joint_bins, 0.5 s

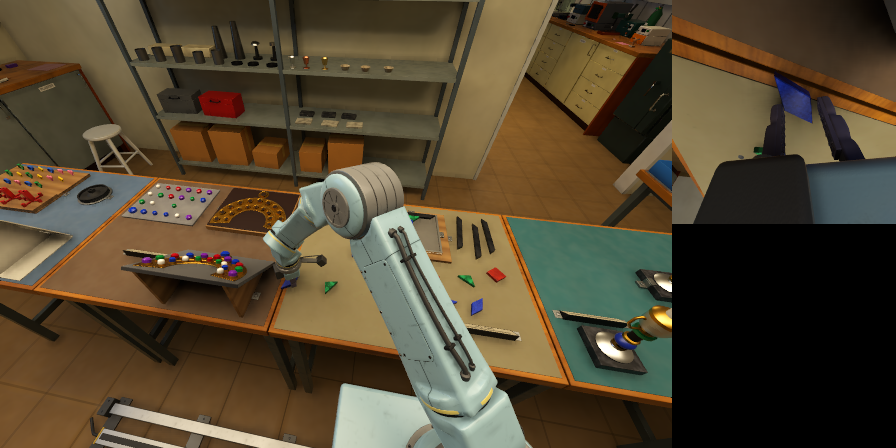R joints -37 50 15 97 -31 41 -70, 429 400 19, 0 0 -100, 84 54 0, 34. Torso joints 533. Base. Camera 20 198 703, 70 12 -71, 17 -99 0

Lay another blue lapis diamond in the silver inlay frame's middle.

128 128 128 128 128 128 128 0 128 128 128 128
